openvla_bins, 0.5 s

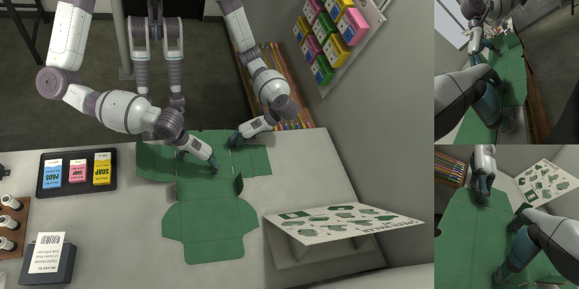R -78 69 1096, -14 51 85, 93 37 -7, 119, tips 22 -12 151, 30 129 154, 6 131 154. L 106 -11 1197, -24 53 81, 86 -28 43, 31, tips 23 -22 135, 24 -94 137, 8 -54 93. Base. Camera 1005, 16 -49 -86

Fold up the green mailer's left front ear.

128 128 128 128 128 128 254 128 128 128 128 128 128 128 128 129 119 125 120 128 128 128 69 129 128 128 128 128 128 128 128 128 128 128 128
